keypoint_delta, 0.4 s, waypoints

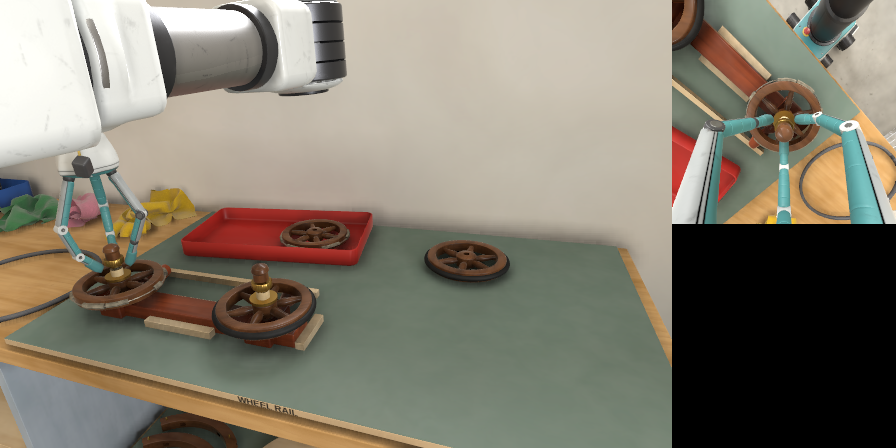R -376 309 655, 0 100 0, -100 0 9, 38, tips 0 -25 200, 22 13 200, -22 13 199. Base. Camera 415, -2 38 92, 100 6 0

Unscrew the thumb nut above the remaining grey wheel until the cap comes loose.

R500501500494499495505499505t500500500i500500500m501499500 B500501500
